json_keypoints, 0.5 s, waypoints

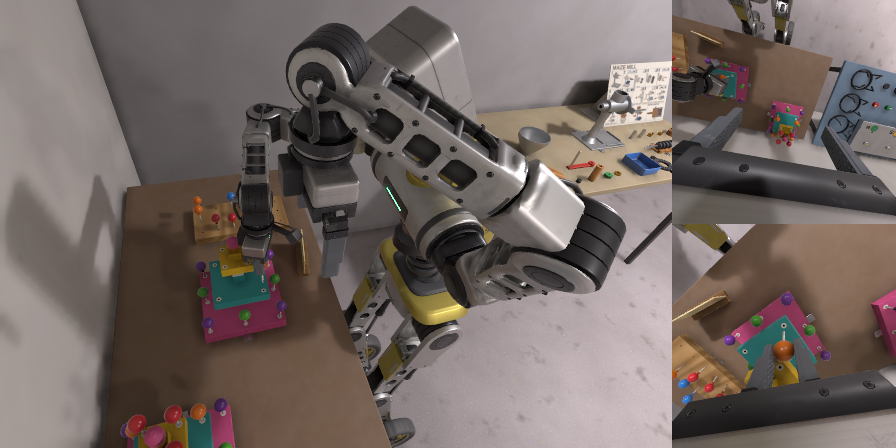R 389 -58 222, 0 0 -100, 37 93 0, 26. L 345 209 606, 0 0 -100, 0 100 0, 110. Base. Camera 451 530 962, -27 -65 -71, -95 29 9
{"right": {"points": [389.5, -58.3, 341.8, 380.6, -79.6, 221.7, 397.6, -36.4, 221.8]}, "left": {"points": [345.1, 209.5, 725.9, 345.0, 274.3, 605.8, 345.1, 144.3, 606.0]}, "base": [0.0, 0.0, 0.000]}

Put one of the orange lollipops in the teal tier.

{"right": {"points": [388.5, -58.0, 313.8, 380.2, -77.9, 193.8, 396.1, -37.6, 193.8]}, "left": {"points": [345.4, 209.2, 725.8, 345.3, 274.0, 605.7, 345.4, 144.0, 606.0]}}
